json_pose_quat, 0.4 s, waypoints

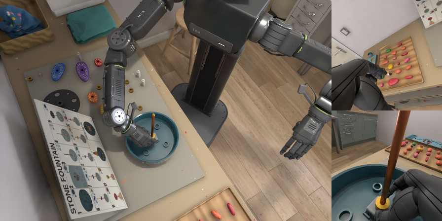R 528 5 63, -48 15 -86, 26 96 2, 14, tips 13 21 104, 13 58 105, 6 36 62, -8 34 56, -18 33 49. L 379 426 324, 0 0 -100, -100 0 0, 81, tips 13 10 103, 18 -89 104, 3 -90 105, -11 -90 102, -24 -88 86. Base. Camera 884 227 1068, -43 -21 -88, -55 83 7
{"right": {"position": [0.528, 0.005, 0.063], "rotation": [0.257, -0.126, -0.957, -0.043], "gripper": 0.014, "thumb": [0.013, 0.021, 0.104], "index": [0.013, 0.058, 0.105], "middle": [0.006, 0.036, 0.062], "ring": [-0.008, 0.034, 0.056], "little": [-0.018, 0.033, 0.049]}, "left": {"position": [0.379, 0.426, 0.324], "rotation": [0.002, 0.707, -0.707, 0.000], "gripper": 0.081, "thumb": [0.013, 0.010, 0.103], "index": [0.018, -0.089, 0.104], "middle": [0.003, -0.090, 0.105], "ring": [-0.011, -0.090, 0.102], "little": [-0.024, -0.088, 0.086]}, "base": [0.000, 0.000, 0.000]}

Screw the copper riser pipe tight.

{"right": {"position": [0.527, 0.004, 0.064], "rotation": [0.260, -0.099, -0.960, -0.036], "gripper": 0.008, "thumb": [0.013, 0.025, 0.103], "index": [0.013, 0.053, 0.104], "ring": [-0.008, 0.034, 0.055]}, "left": {"position": [0.378, 0.425, 0.324], "rotation": [0.001, 0.707, -0.707, 0.000]}}
